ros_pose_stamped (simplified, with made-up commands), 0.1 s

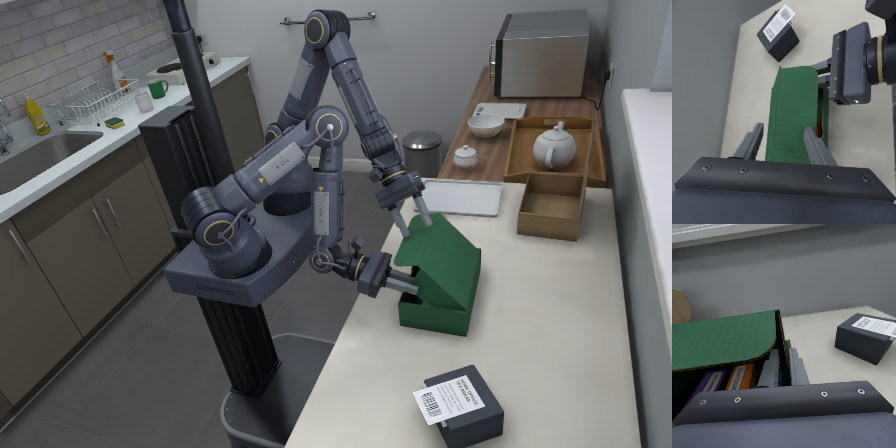R 505 -107 126, 97 -1 -22, -2 -100 -4, 14. L 485 8 212, 50 -43 -75, -84 -2 -54, 57. Base. Camera 763 -940 899, -38 74 -55, 92 37 -14
right_pose: {position: {x: 0.5048, y: -0.1072, z: 0.1260}, orientation: {x: -0.782, y: 0.019, z: -0.624, w: 0.010}}
right_gripper: {position: 0.0140}
left_pose: {position: {x: 0.4852, y: 0.0082, z: 0.2120}, orientation: {x: -0.622, y: 0.700, z: -0.349, w: 0.045}}
left_gripper: {position: 0.0574}
base: {forward: 0.0000, left: 0.0000, turn_left: 0.000}

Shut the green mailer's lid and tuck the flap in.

right_pose: {position: {x: 0.4952, y: -0.1068, z: 0.1283}, orientation: {x: -0.782, y: 0.019, z: -0.623, w: 0.010}}
right_gripper: {position: 0.0139}
left_pose: {position: {x: 0.4855, y: 0.0081, z: 0.2117}, orientation: {x: -0.621, y: 0.700, z: -0.349, w: 0.046}}
left_gripper: {position: 0.0575}
base: {forward: 0.0000, left: 0.0001, turn_left: 0.000}
